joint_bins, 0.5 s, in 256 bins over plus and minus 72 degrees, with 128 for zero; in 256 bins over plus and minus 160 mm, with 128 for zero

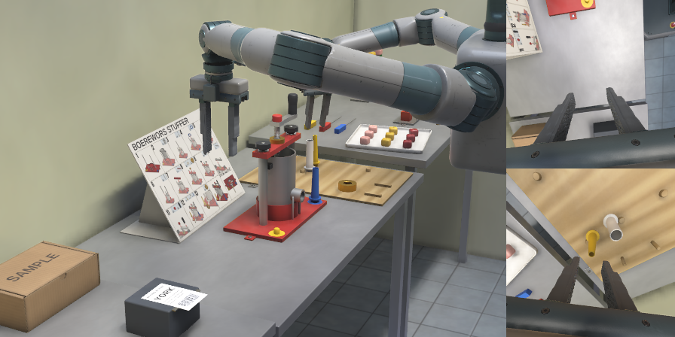R joints 97 55 -109 87 -100 73 -100, 691 -477 148, 18 -18 -97, 71 71 0, 40. L joints 120 54 -115 99 -73 87 -51, 598 369 313, 0 0 -100, -100 3 0, 57. Torso joints 704. Camera -261 1982 884, 41 -85 -32, -90 -43 0

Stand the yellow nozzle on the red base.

128 128 128 128 128 128 128 80 128 128 128 128 128 128 128 113 128
